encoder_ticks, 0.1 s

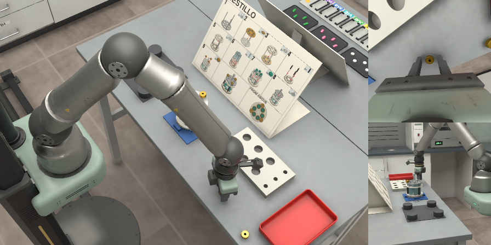R joints 43 34 -8 109 8 38 -30, 362 -371 867, 0 0 -100, -43 -90 0, 40. Torso joints 506. Base. Camera -67 -767 2004, 35 47 -81, 81 -59 0
2534,2432,1956,3286,2135,2480,1703,40,506,0,0,2048

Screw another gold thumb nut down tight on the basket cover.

2527,2432,1951,3288,2130,2477,1710,15,506,0,0,2048
